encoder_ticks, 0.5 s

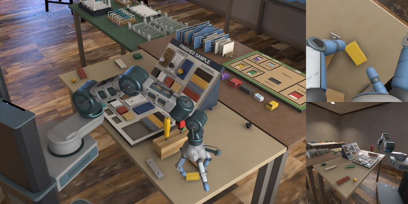R joints 6 77 51 69 3 58 134, 281 -511 49, -2 -2 -100, -78 62 0, 67, tips 0 -43 158, 124 0 138, 0 43 157, -124 0 138. Torso joints 576. Base. Camera -672 -924 1137, 69 44 -58, 53 -85 -1
2112,2922,2631,2834,2080,2714,3569,67,0,-43,158,124,0,138,0,43,157,-124,0,138,576,0,0,2048

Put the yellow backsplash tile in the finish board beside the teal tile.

2113,2926,2646,2836,2054,2705,3691,67,0,-43,158,124,0,138,0,43,158,-124,0,138,576,0,0,2048
